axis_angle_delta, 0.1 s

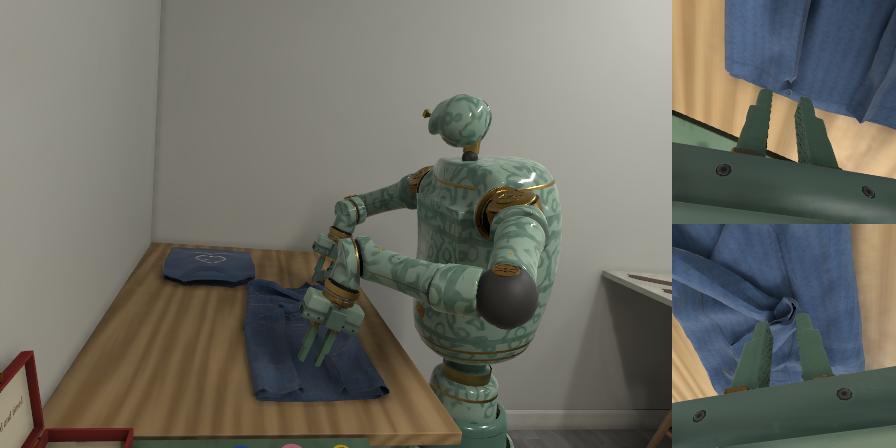R 379 -206 882, 31 0 -95, -95 1 -31, 22. L 472 272 881, 31 0 -95, -95 0 -31, 22. Base. Camera 643 1172 1319, -20 -96 -19, -98 18 11

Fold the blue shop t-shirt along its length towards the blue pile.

right position: 0.0 0.0 0.5; rotation: 0.10 0.99 -0.06 1.1
left position: -0.1 0.0 0.5; rotation: 0.11 0.99 -0.01 1.4
